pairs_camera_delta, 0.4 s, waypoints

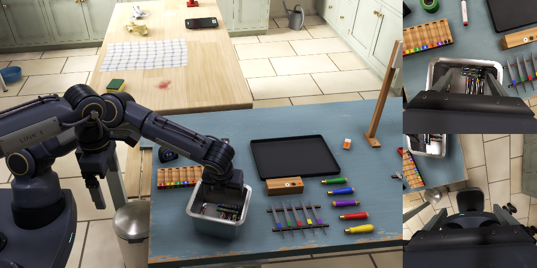R -221 119 850, 4 79 61, -5 61 -79, 110. L 75 173 1117, 14 50 85, 96 14 -24, 82. Camera 928, -4 -79 -61

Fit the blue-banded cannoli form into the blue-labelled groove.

R: position x=+0 y=+0 z=+0 | L: position x=+10 y=+60 z=+59
